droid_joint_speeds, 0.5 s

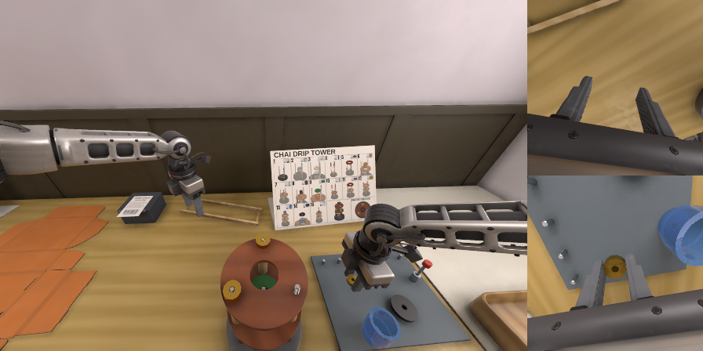R joints 97 36 -123 107 -94 61 -37, 404 -155 75, 1 0 -100, -96 -30 0, 27. L joints 105 54 -119 90 -81 74 2, 480 320 161, 0 0 -100, -50 -87 0, 58. Torso joints 451. Base. Camera 127 19 545, 82 18 -54, 21 -98 0

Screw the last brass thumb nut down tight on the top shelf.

[0.39, -0.09, 0.27, 0.39, 0.35, 0.31, -0.26, 0.83, 0.00, 0.00, 0.00, 0.00, 0.00, 0.00, 0.00, 0.48, 0.001, 0.000, 0.000, 0.000]
